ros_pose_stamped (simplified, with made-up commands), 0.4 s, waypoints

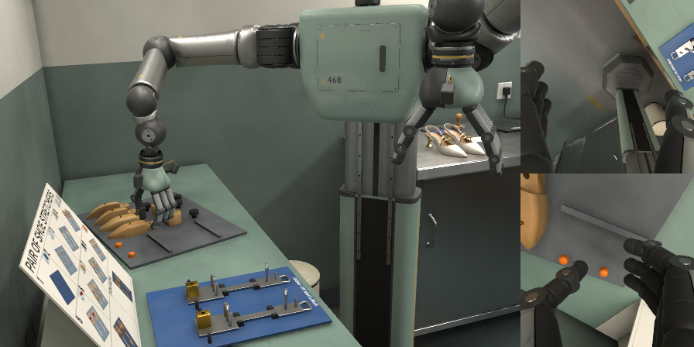R 352 -485 949, -1 -12 -99, 6 99 -12, 40, tips 0 -31 145, 23 26 147, 0 26 146, -23 26 147. L 498 255 1208, 0 0 -100, 0 -100 0, 126, tips 0 76 145, 23 -74 147, 0 -74 147, -23 -74 147. Base. Camera 1325 354 1429, -85 -45 -29, -45 89 -4
right_pose: {position: {x: 0.3516, y: -0.4851, z: 0.9490}, orientation: {x: -0.031, y: -0.998, z: 0.060, w: 0.002}}
right_gripper: {position: 0.0398}
right_thumb: {thumb_x: 0.0000, thumb_y: -0.0311, thumb_z: 0.1448}
right_index: {index_x: 0.0230, index_y: 0.0263, index_z: 0.1466}
right_middle: {middle_x: 0.0000, middle_y: 0.0264, middle_z: 0.1462}
right_ring: {ring_x: -0.0230, ring_y: 0.0262, ring_z: 0.1469}
left_pose: {position: {x: 0.4976, y: 0.2546, z: 1.2079}, orientation: {x: 1.000, y: 0.000, z: -0.001, w: 0.000}}
left_gripper: {position: 0.1261}
left_thumb: {thumb_x: 0.0000, thumb_y: 0.0757, thumb_z: 0.1449}
left_index: {index_x: 0.0230, index_y: -0.0740, index_z: 0.1466}
left_middle: {middle_x: 0.0000, middle_y: -0.0740, middle_z: 0.1466}
left_ring: {ring_x: -0.0230, ring_y: -0.0740, ring_z: 0.1466}
base: {forward: 0.0000, left: 0.0000, turn_left: 0.000}

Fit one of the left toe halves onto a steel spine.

right_pose: {position: {x: 0.2748, y: -0.5828, z: 0.9259}, orientation: {x: -0.144, y: -0.986, z: 0.082, w: 0.016}}
right_gripper: {position: 0.0365}
right_thumb: {thumb_x: 0.0000, thumb_y: -0.0280, thumb_z: 0.1445}
right_index: {index_x: 0.0230, index_y: 0.0271, index_z: 0.1461}
right_middle: {middle_x: 0.0000, middle_y: 0.0270, middle_z: 0.1460}
right_ring: {ring_x: -0.0230, ring_y: 0.0270, ring_z: 0.1464}
left_pose: {position: {x: 0.4979, y: 0.2545, z: 1.2077}, orientation: {x: 1.000, y: 0.000, z: 0.000, w: 0.000}}
base: {forward: 0.0001, left: 0.0001, turn_left: 0.000}
